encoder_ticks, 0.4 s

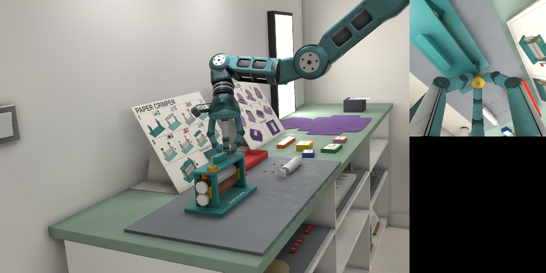R joints 23 45 53 39 -109 77, 570 -134 995, 1 0 -100, -1 -100 0, 21, tips 0 -18 151, 17 10 152, -17 10 152. Torso joints 812. Base. Camera 561 1089 1277, 6 -98 -19, -100 -4 -7
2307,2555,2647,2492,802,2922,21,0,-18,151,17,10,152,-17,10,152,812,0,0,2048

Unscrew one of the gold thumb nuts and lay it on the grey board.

2313,2460,2833,2497,962,3268,27,0,-21,152,20,11,152,-18,11,152,812,0,0,2048
